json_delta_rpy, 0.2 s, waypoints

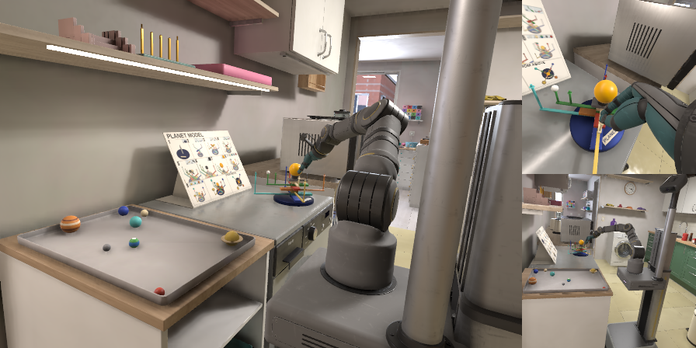R 401 -524 139, 51 15 -85, 27 -96 -1, 0, tips 12 35 103, 15 44 106, 5 37 58. Base. Camera -39 624 348, 46 -87 -18, -88 -48 5

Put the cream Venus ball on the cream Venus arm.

{"arm": {"position": {"x": 0.4, "y": -0.2, "z": -6.3}, "thumb": {"thumb_x": 0.3, "thumb_y": 3.2, "thumb_z": -1.2}, "index": {"index_x": 0.3, "index_y": -3.0, "index_z": -1.0}, "middle": {"middle_x": 0.0, "middle_y": 0.0, "middle_z": 0.3}}}
